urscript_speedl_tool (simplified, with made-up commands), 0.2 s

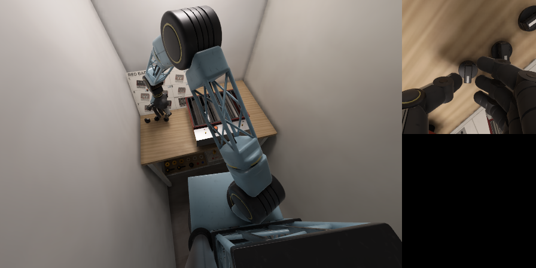R -261 732 633, -1 100 1, -78 -1 62, 19, tips 0 -22 176, 30 20 178, 0 20 178, -30 20 178. Base. Camera 794, 0 84 54, 100 0 0

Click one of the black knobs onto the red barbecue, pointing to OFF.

speedl(in_tool([0.000, 0.000, 0.000, -0.01, -0.01, 0.02]), a=5)
rq_move(225)
set_thumb([0.000, 0.000, 0.000])
set_index([0.000, 0.000, 0.000])
set_middle([0.000, 0.000, 0.000])
set_ring([0.000, 0.000, 0.000])
set_base([0.000, 0.000, 0.00])
